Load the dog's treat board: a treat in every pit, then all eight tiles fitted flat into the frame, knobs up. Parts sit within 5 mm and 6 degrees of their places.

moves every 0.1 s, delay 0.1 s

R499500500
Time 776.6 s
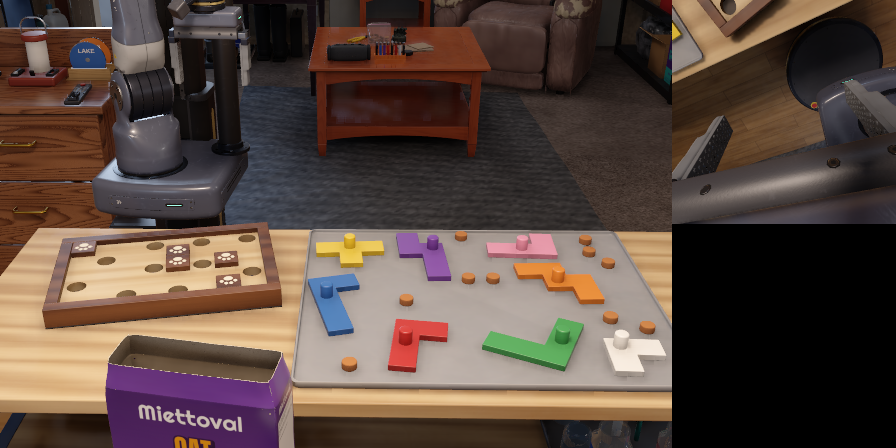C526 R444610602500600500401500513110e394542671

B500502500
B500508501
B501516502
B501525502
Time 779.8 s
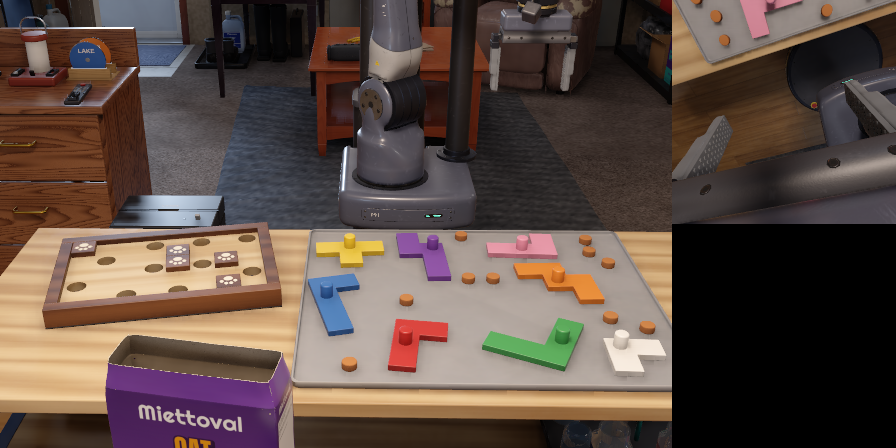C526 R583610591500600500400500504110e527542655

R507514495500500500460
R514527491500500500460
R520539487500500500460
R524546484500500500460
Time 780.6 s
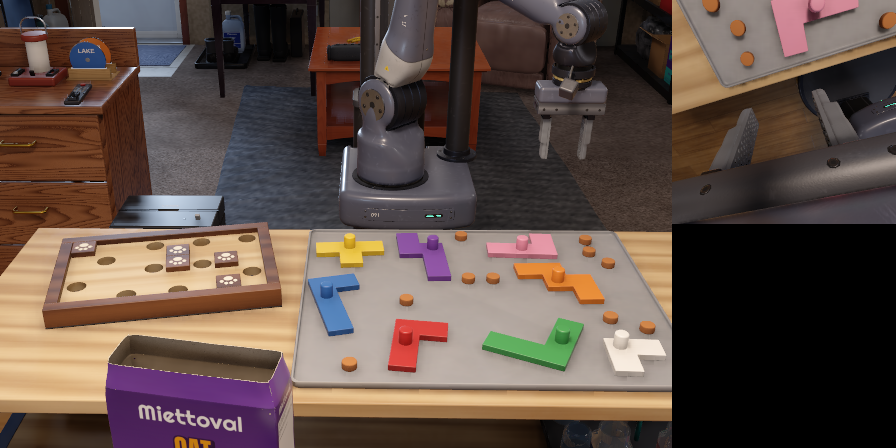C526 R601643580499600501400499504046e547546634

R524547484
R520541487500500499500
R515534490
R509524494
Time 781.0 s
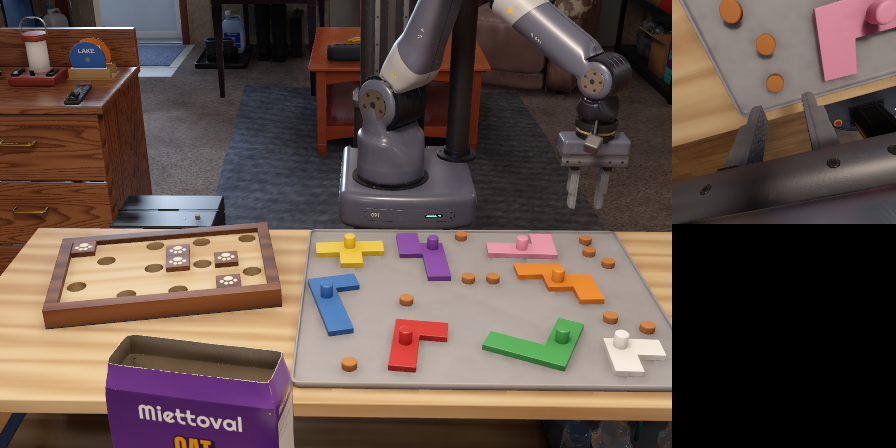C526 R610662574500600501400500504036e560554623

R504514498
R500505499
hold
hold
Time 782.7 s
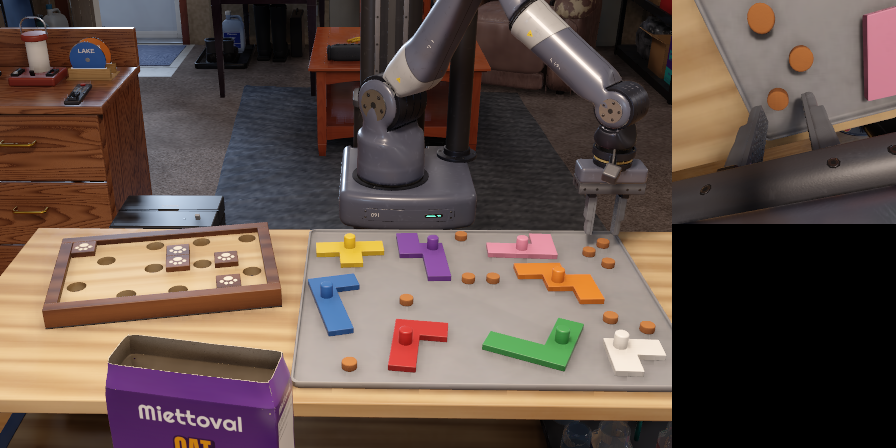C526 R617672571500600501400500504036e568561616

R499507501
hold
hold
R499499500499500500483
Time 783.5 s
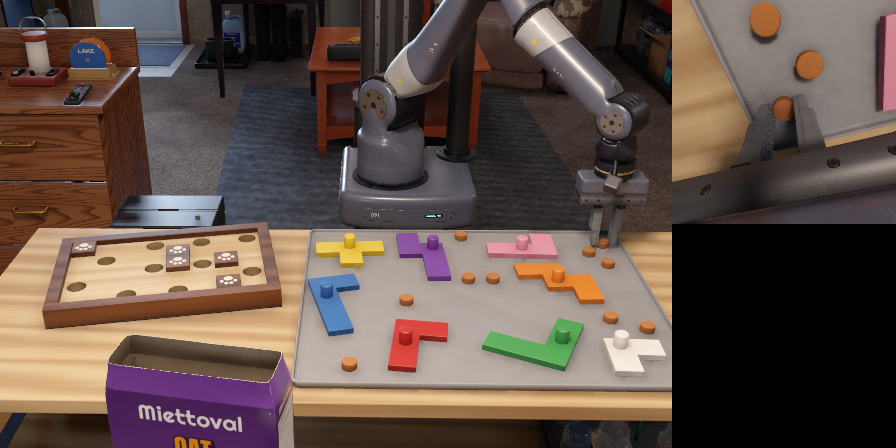C526 R617675571500600500400500504020e569562616

hold
R500491500
R497481501
R486471501
R471467501
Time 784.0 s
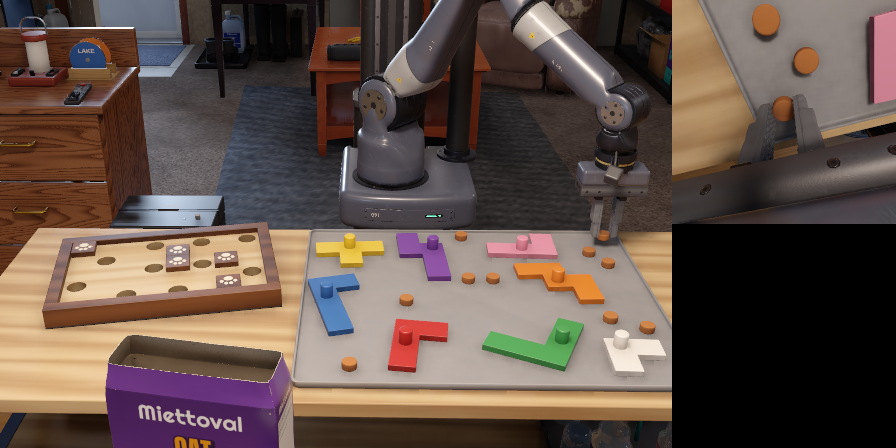C526 R615667571500600500400500504020e565558619

R454476501
R442491501
R436498501
R436500502
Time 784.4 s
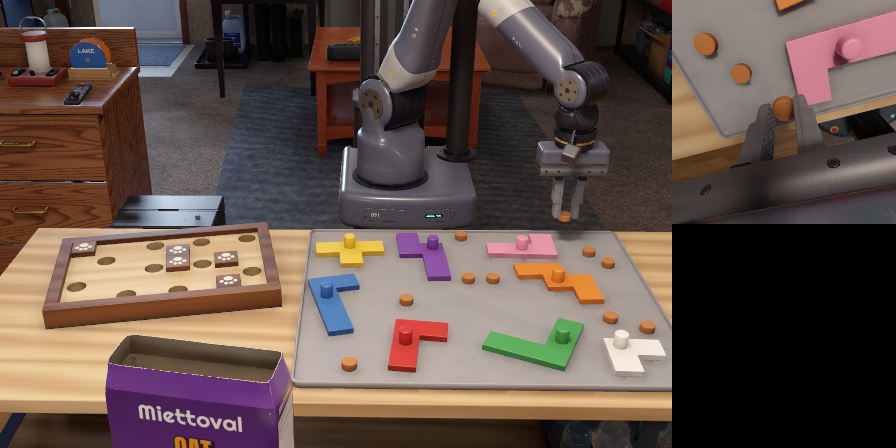C526 R592661571500600500400500504020e551550624

R435500502
R436500501
R436500501
R436500501
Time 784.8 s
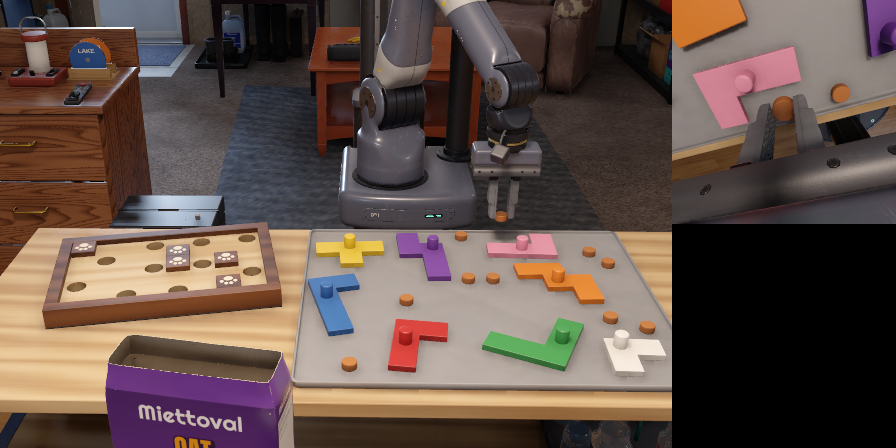C526 R564661571501600500400501504020e538546630

R435500501
R435500501
R436500500
R435500500
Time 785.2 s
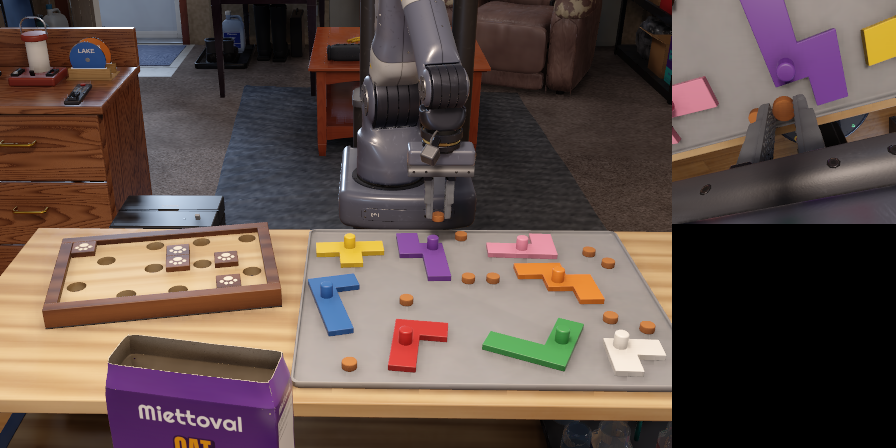C526 R536661571501600500400501504020e529544633

R435500500
R435499500
R436499500
R435500500
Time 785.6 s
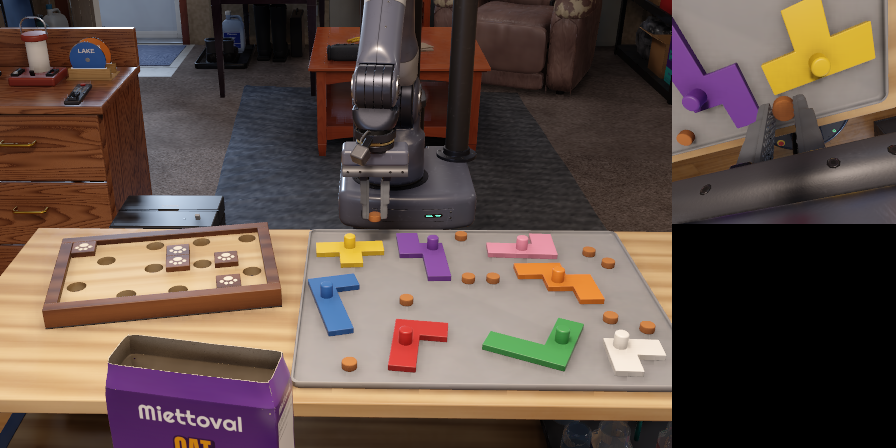C526 R508661571501600500400501504020e522545633

R436500500
R437500499
R437500499
R437500500
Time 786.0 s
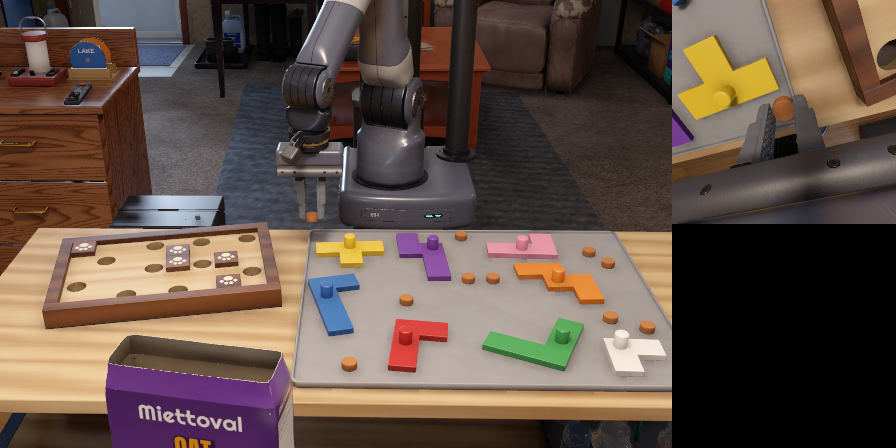C526 R481661571500600500400500504020e512547628

R444501500
R456503500
R469504499
R482505499500500500500
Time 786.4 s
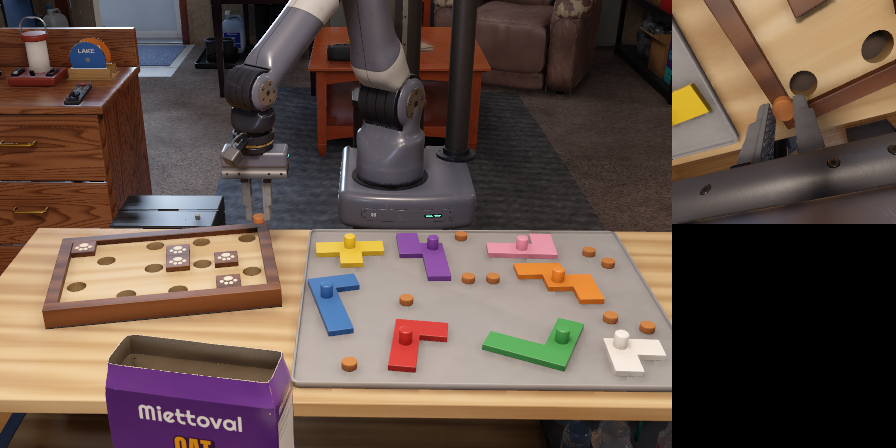C526 R461662571500600500400500504020e503551624

R493503500
hold
hold
hold
R500500500
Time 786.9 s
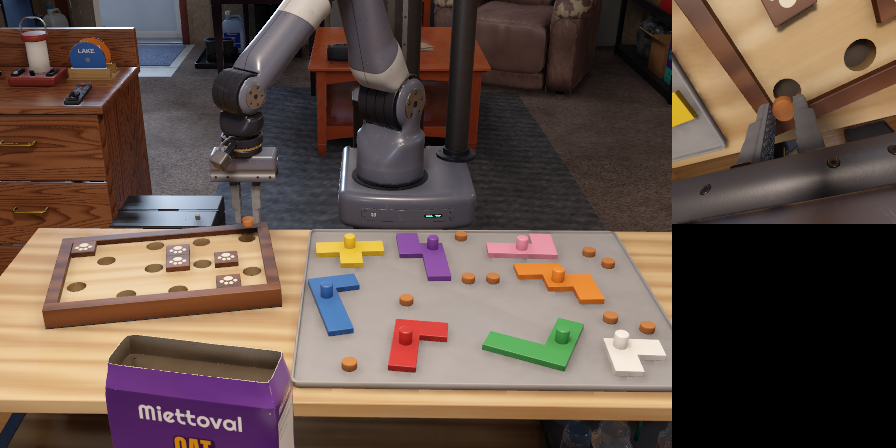C526 R459663571500600500400500504020e501551623

hold
R501500500
R501500500
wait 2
R498505500
R496509500
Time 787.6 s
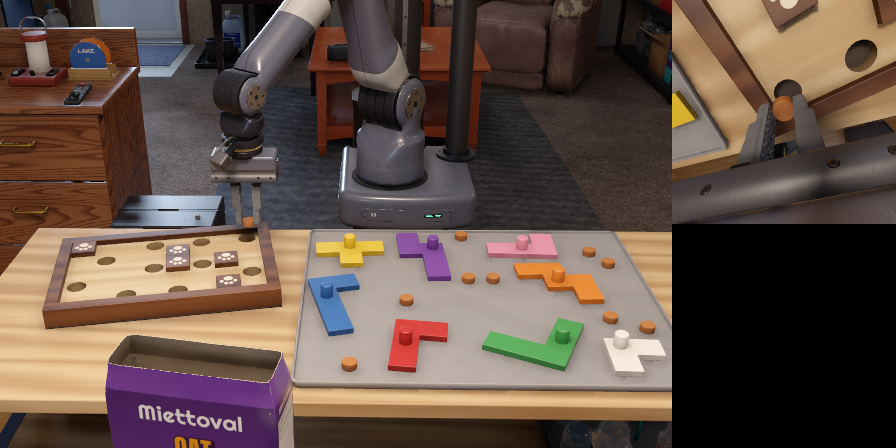C526 R459664571500600500400500504020e501552623

R496510500
R498509500
R500506500
R500502500499500501506
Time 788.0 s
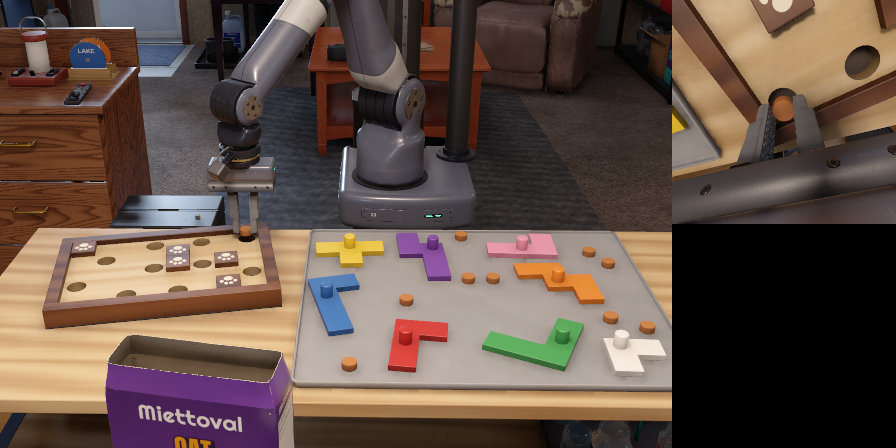C526 R458668571500600500400500504020e499553621

hold
R500500501500500500500
hold
R500498500
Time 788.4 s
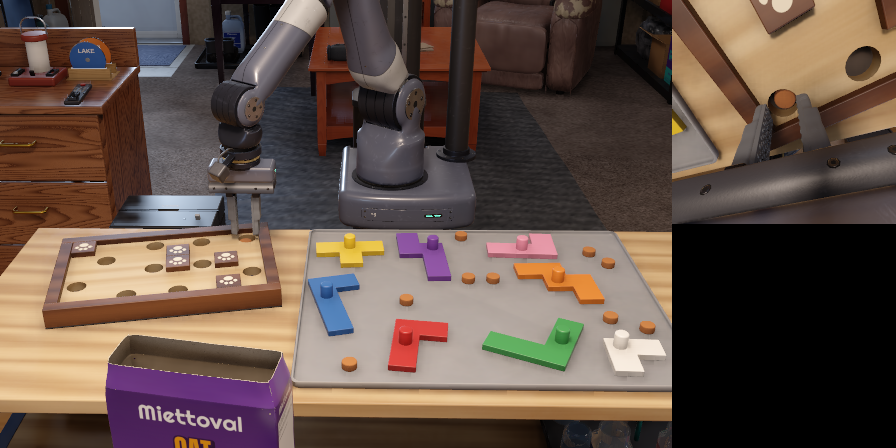C526 R458668571500600500400500504026e499553621

R501492500
R504486501500499500510
R520486502
R538489504500500500500
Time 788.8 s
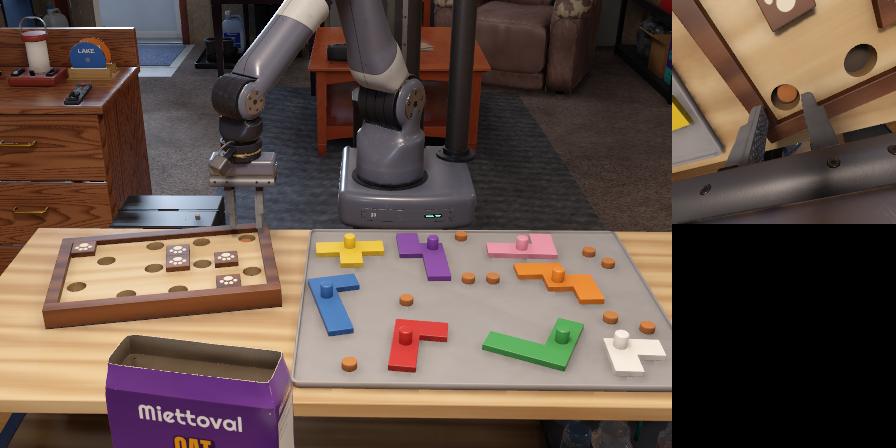C526 R462664571500600500400500503036e503551623

R551494505
R556498505
R559500505
R559500505
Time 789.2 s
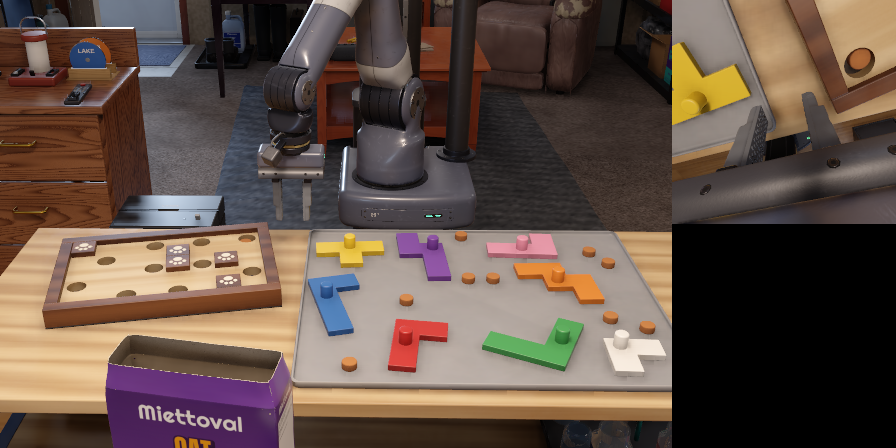C526 R486662573499600500400499503036e514546630

R558500504
R559500505
R560500505
R559500505
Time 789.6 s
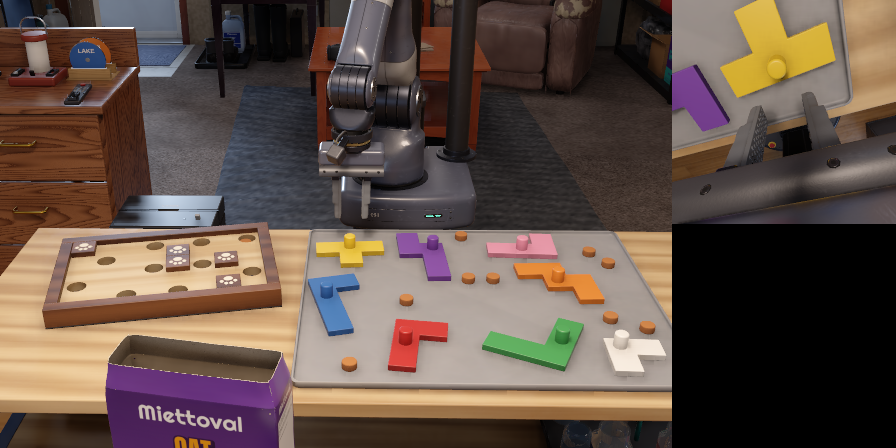C526 R511662575499600500400499503036e523544635

R559500504
R558500504
R559500504
R555501504
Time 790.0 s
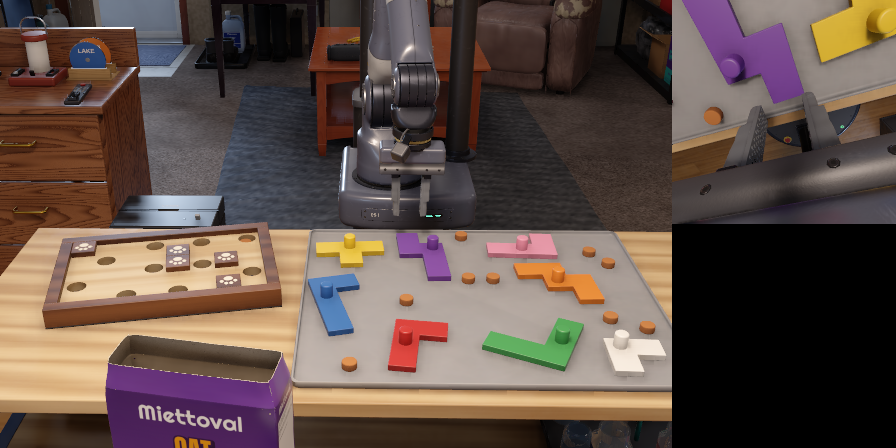C526 R537662577499600499400499503036e529543637

R548503504
R537505503501500499500
R525507501
R513507500
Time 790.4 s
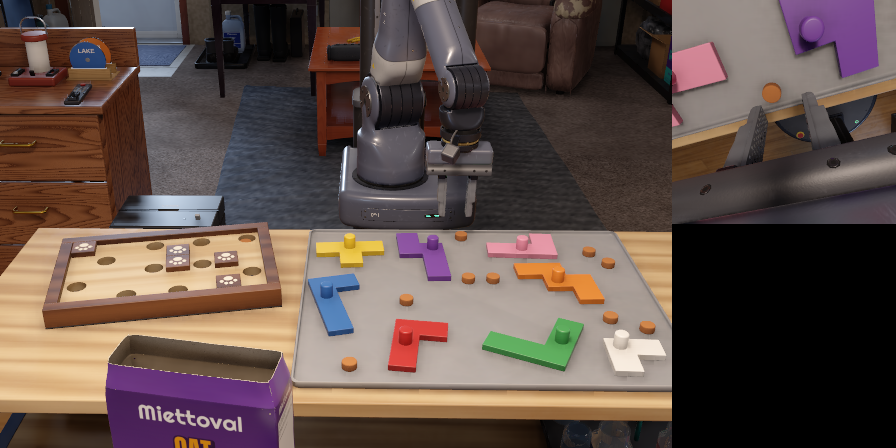C526 R554665579499600500400499503036e535544634

R505504500
hold
hold
hold
hold
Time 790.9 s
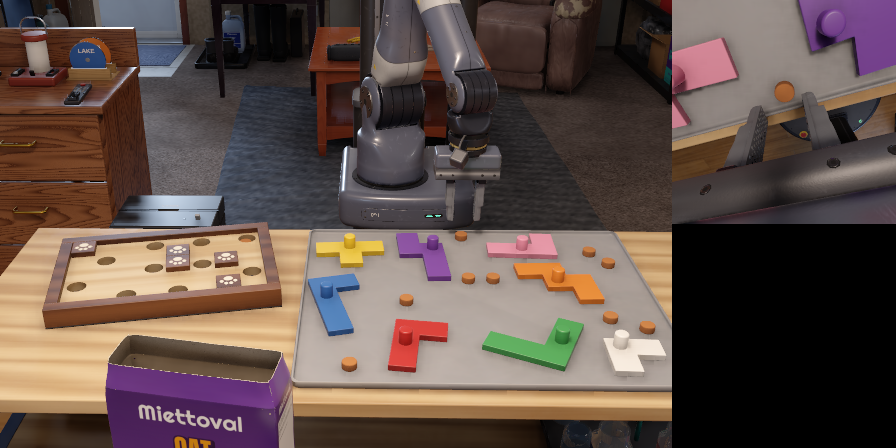C526 R556666579500600500400500503036e535545633

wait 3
R498504500
R498510500
R498515499
R499518499
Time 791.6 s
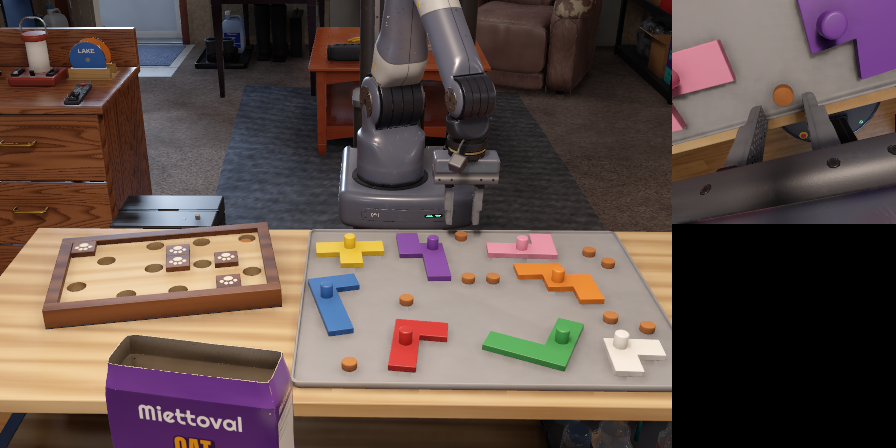C526 R555670578500600501400500503036e536546630

R499515500
R499510501
hold
hold
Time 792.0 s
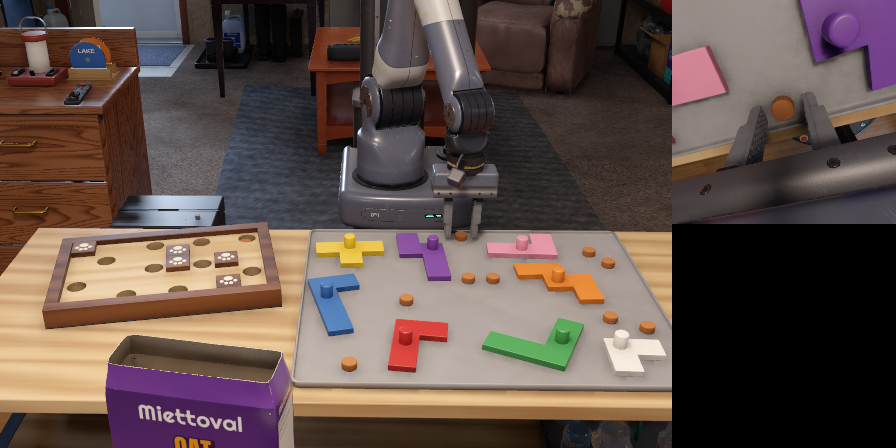C526 R555675578500600501400500503036e538547626

hold
R500500500499500500482
hold
hold
hold
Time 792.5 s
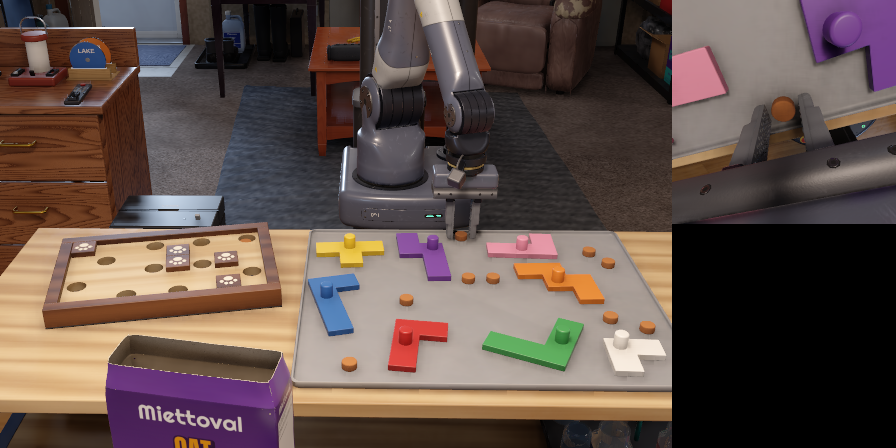C526 R555675578500600500400500503021e538547626

hold
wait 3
R499491500
R497481500
R486470500
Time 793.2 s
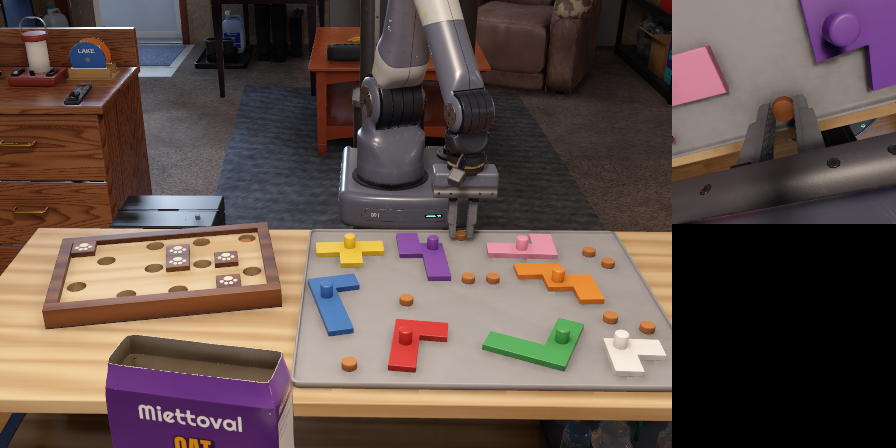C526 R555672578500600500400500503020e536546629

R472467499
R454476497
R442491495
R437498494
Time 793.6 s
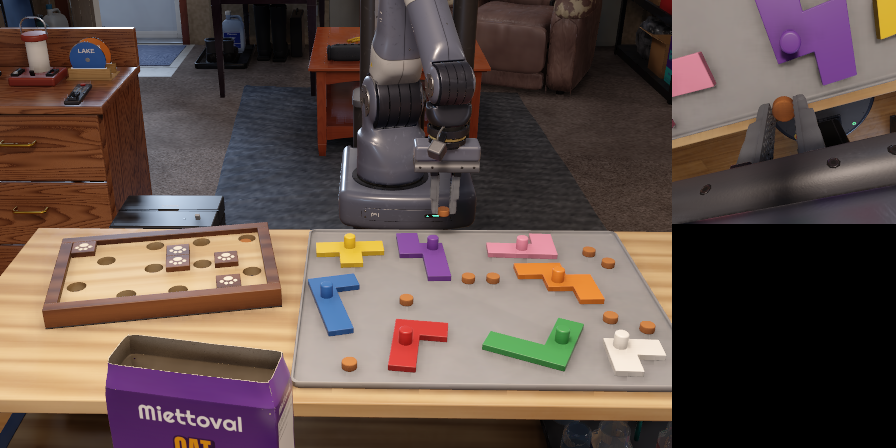C526 R540661577500600499400500503020e529543638

R436500495
R435500495
R435500495
R436501495
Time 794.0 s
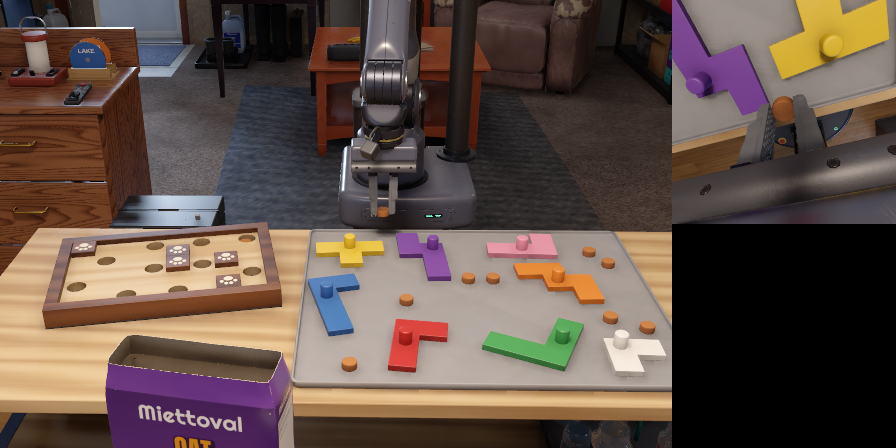C526 R512661574501600500400501503020e522544635

R436501494
R435500494
R435500494
R435500495
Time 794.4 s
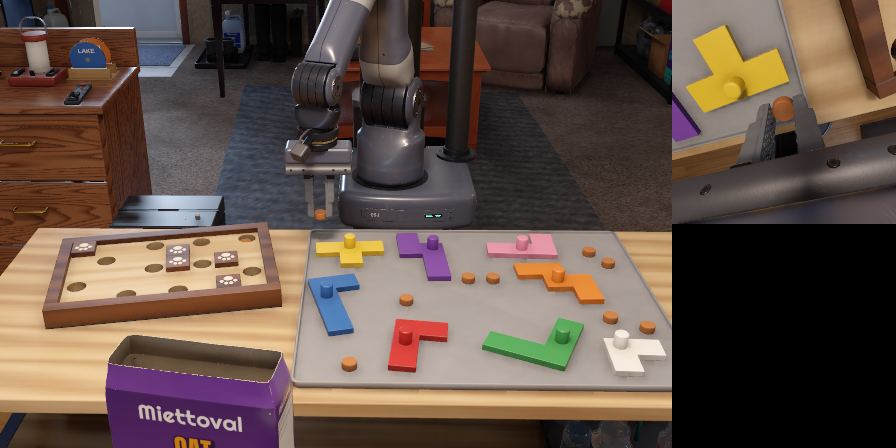C526 R484661572501600500400501503020e512547629

R435501494
R435501494
R437501494
R447502495
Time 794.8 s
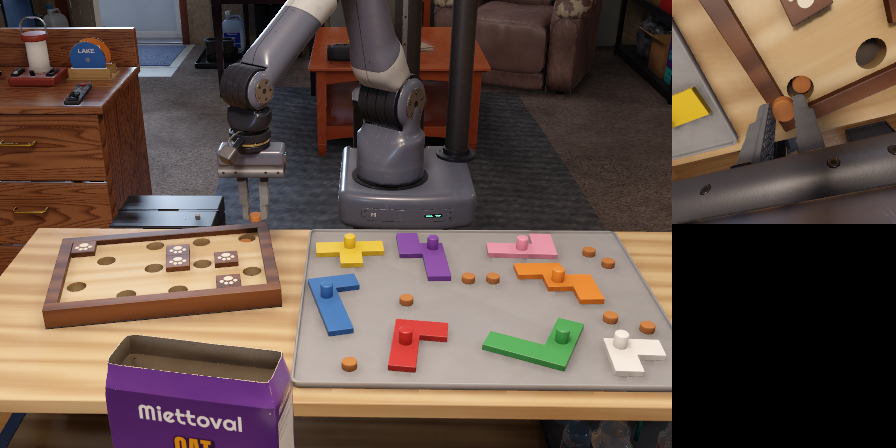C526 R456661570500600500400500503020e499553622

R456504496
R471505498
R483505499
R493503499
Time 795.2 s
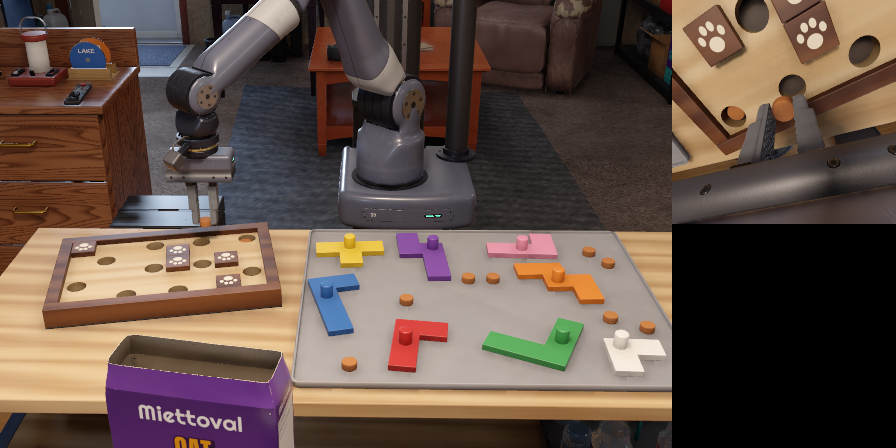C526 R439663568500600500400500503020e490558619

hold
hold
hold
hold
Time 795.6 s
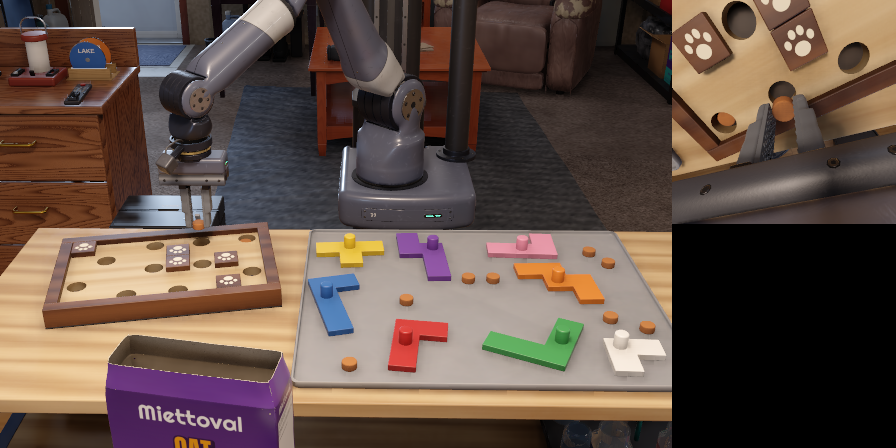C526 R438663568500600500400500503020e490558618

hold
R502499501
hold
hold
hold
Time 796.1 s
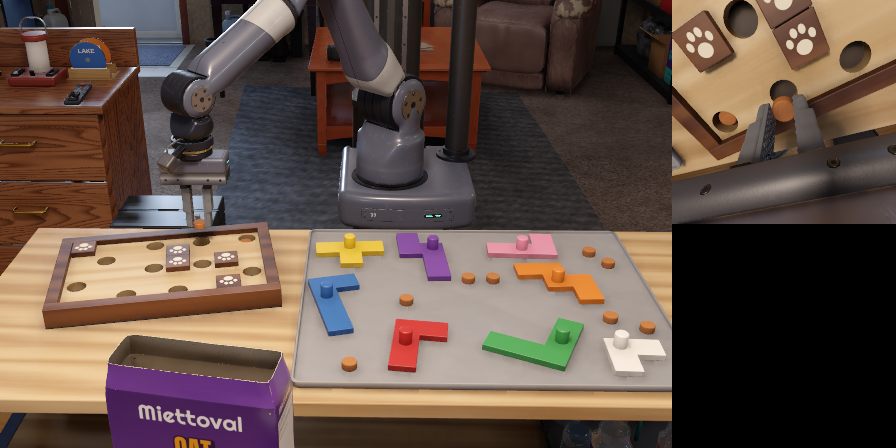C526 R438663568500600500400500503020e490558618

R500508500
R500516500
R500518500
R500514500
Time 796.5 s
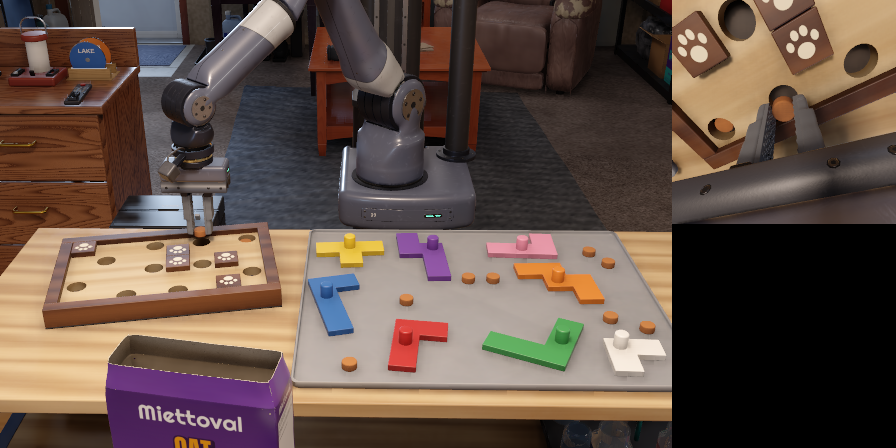C526 R438669568500600500400500503020e488560617

R500509500
R501504500500500500506
hold
hold
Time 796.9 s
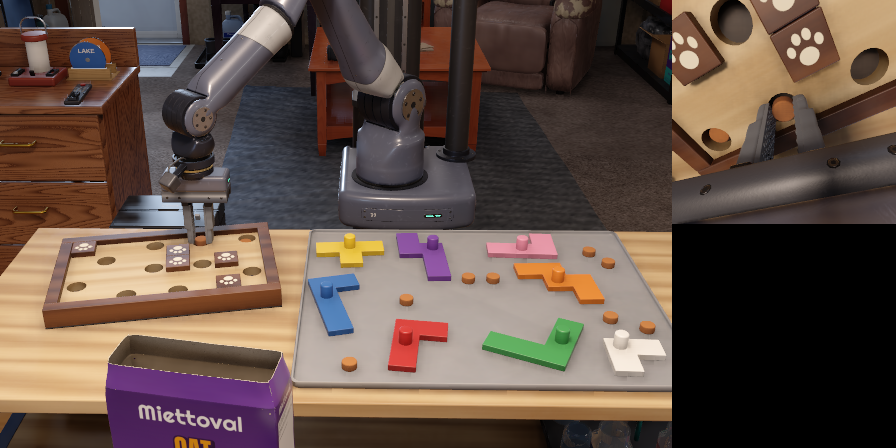C526 R438671568500600500400500503026e487561616

R500499501
R500498501
R500491501
R503484500499500500510
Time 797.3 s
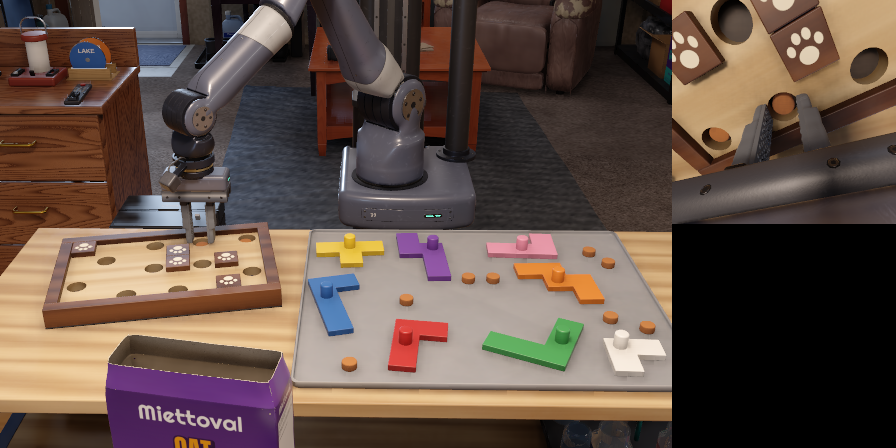C526 R438670568500600500400500503026e488560616

R519480500
R537479500
R551486499
R559495498
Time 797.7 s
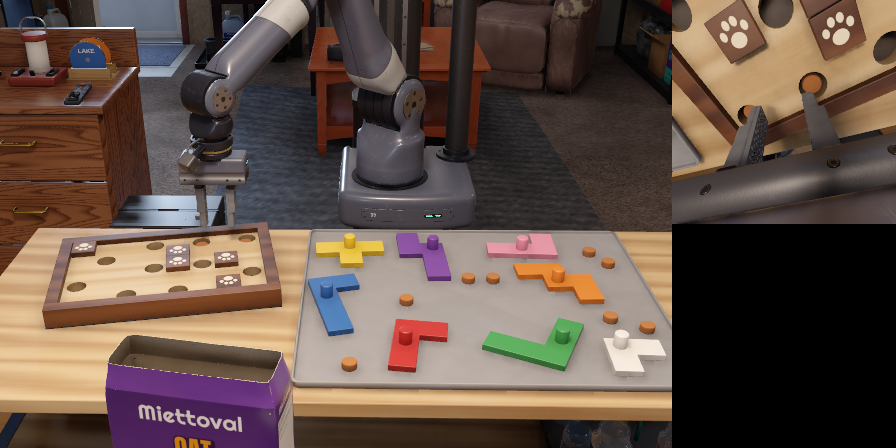C526 R452662567499600499400499503036e498553621

R563500499
R563500499
R561500499
R562500498501500499500
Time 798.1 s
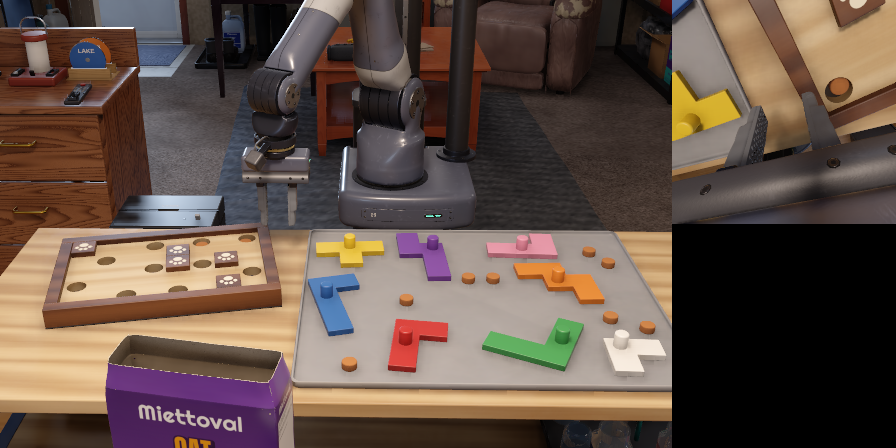C526 R480662567499600499400499503036e511548625

R561500498
R563500498
R562500499
R562500499
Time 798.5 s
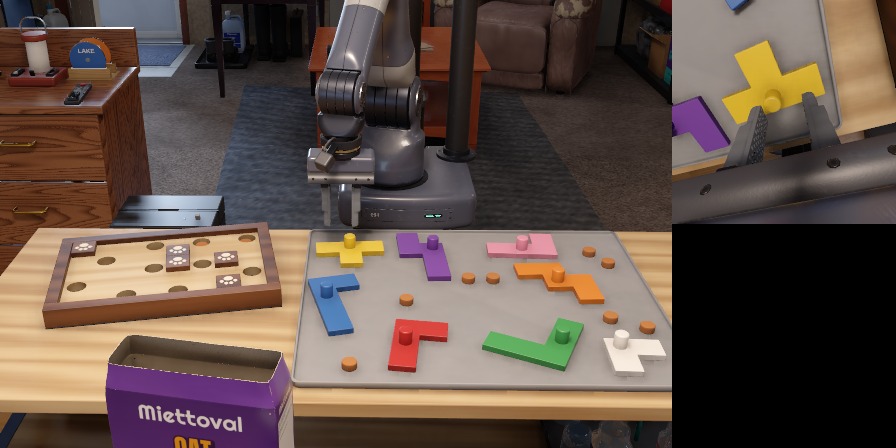C526 R507662566499600500400499503036e521546628

R562500498
R561500497
R562499497
R561499497
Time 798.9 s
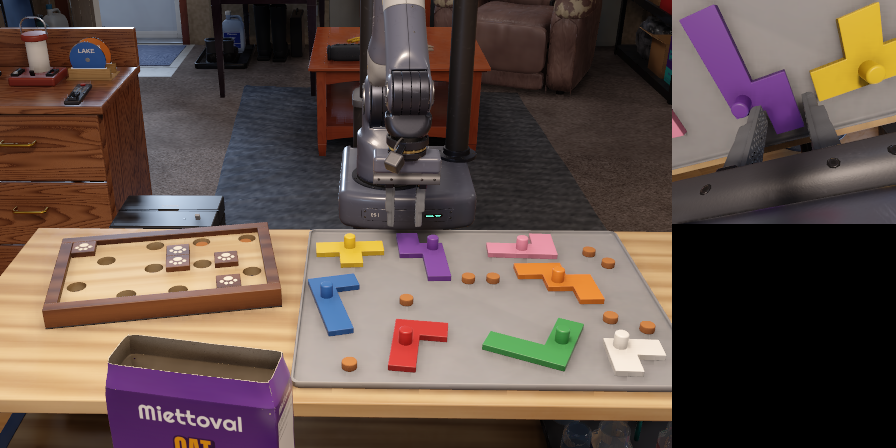C526 R534662565499600500400499503036e529546628

R562499497
R561500497
R562500497
R562500497
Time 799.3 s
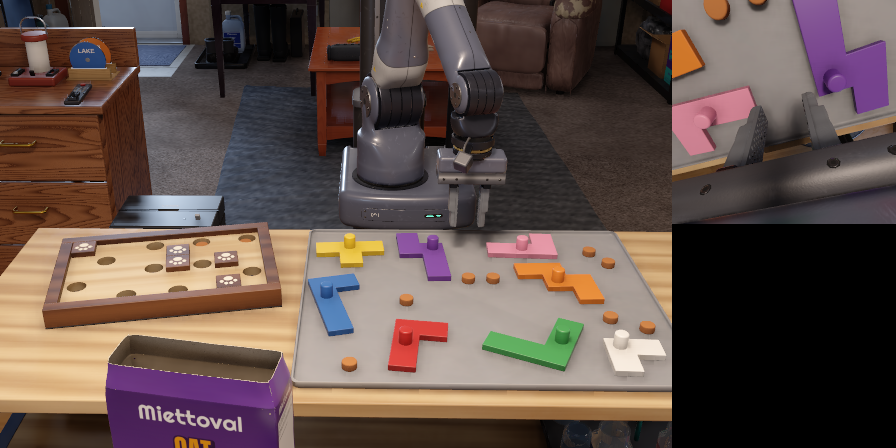C526 R562662564499600500400499503036e539548625

R563499497
R562499497
R562500497
R559501497
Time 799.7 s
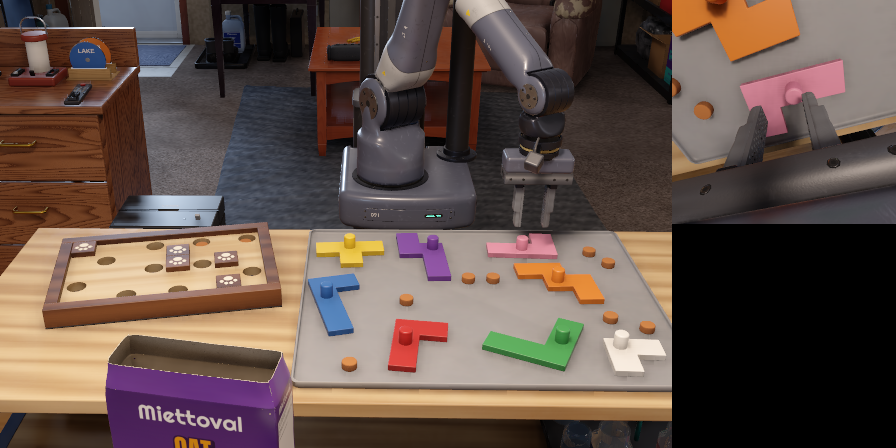C526 R589662563500600500400500503036e551552620

R552503497
R541505498
R526507499
R513507500
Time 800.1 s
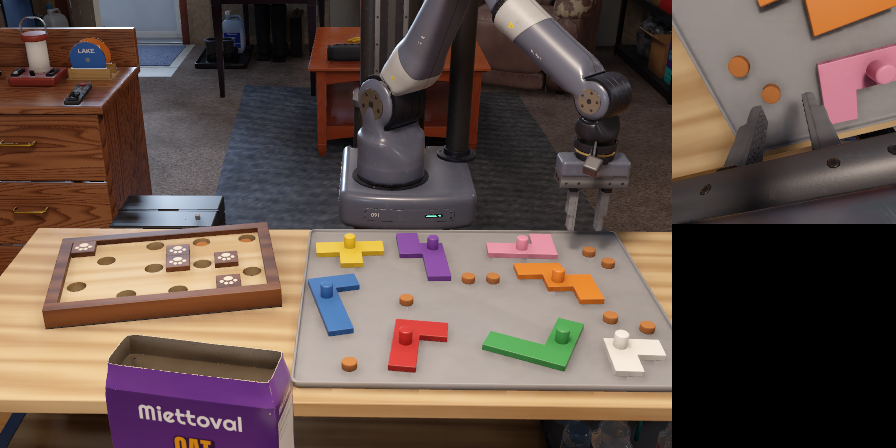C526 R608664563500600500400500503036e561558616

R505504500
hold
hold
hold
hold
